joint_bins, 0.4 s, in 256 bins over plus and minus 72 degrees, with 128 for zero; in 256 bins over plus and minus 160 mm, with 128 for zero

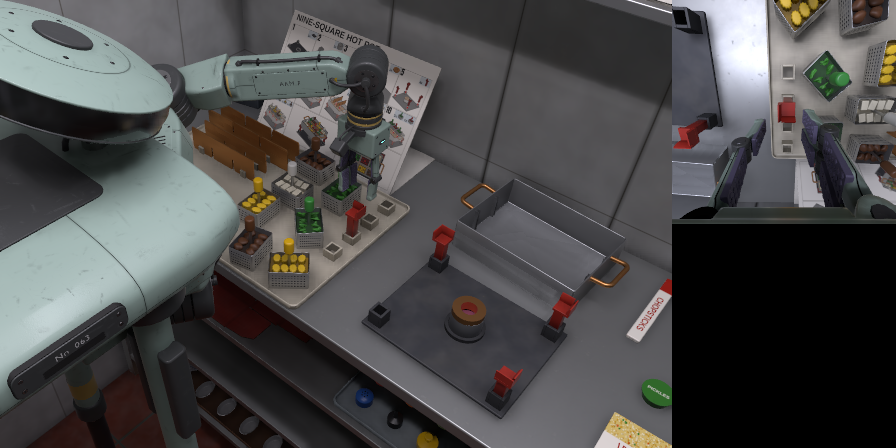R joints -56 109 73 108 -114 -99 -57, 662 -21 151, 0 -1 -100, 0 100 -1, 46. Torso joints 618. Base. Camera -165 -603 945, 59 45 -66, 64 -77 4

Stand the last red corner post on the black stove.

127 127 128 129 128 128 128 98 128 128 128 128
